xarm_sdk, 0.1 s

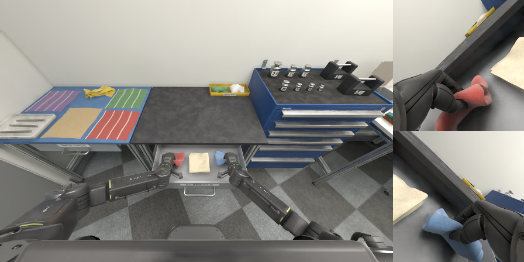R 493 -175 747, 35 0 -94, 94 -2 35, 6, tips 13 25 106, 21 44 106, 7 44 106, -9 36 47, -18 35 42. L 493 138 747, 35 0 -94, -94 0 -35, 5, tips 12 -24 106, 22 -41 105, 4 -42 106, -9 -36 47, -18 -35 43. Base. Head 0 50. Camera 130 0 1448, 64 0 -77, 0 -100 0
right.set_servo_cartesian([493.4, -174.9, 747.3, 159.5, -0.1, 89.0])
right.set_gripper_position(62)
right.move_thumb(13.3, 25.3, 105.7)
right.move_index(21.1, 43.8, 105.8)
right.move_middle(7.4, 43.6, 106.1)
right.move_ring(-8.9, 35.8, 46.6)
right.move_little(-18.4, 35.0, 42.4)
left.set_servo_cartesian([493.4, 138.2, 746.7, -159.4, -0.2, -89.8])
left.set_gripper_position(54)
left.move_thumb(12.0, -23.9, 105.9)
left.move_index(21.9, -40.9, 105.2)
left.move_middle(3.5, -42.3, 105.8)
left.move_ring(-8.8, -35.7, 46.9)
left.move_little(-18.3, -34.8, 42.8)
base.move(0.0, 0.0, 0.0)
head.move(0.0, 50.0)

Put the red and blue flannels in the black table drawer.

right.set_servo_cartesian([481.4, -175.9, 729.3, 163.0, -0.1, 89.0])
right.set_gripper_position(0)
right.move_thumb(14.5, 46.6, 98.6)
right.move_index(18.3, 35.4, 102.2)
right.move_middle(4.8, 34.3, 101.4)
right.move_ring(-9.1, 36.0, 46.4)
right.move_little(-17.9, 34.2, 43.2)
left.set_servo_cartesian([481.4, 138.3, 728.8, -163.0, -0.2, -89.8])
left.set_gripper_position(0)
left.move_thumb(14.6, -47.0, 98.6)
left.move_index(17.5, -31.8, 102.1)
left.move_middle(4.1, -34.0, 101.4)
left.move_ring(-9.0, -35.9, 46.6)
left.move_little(-17.8, -34.0, 43.4)
base.move(-0.1, 0.0, 0.0)
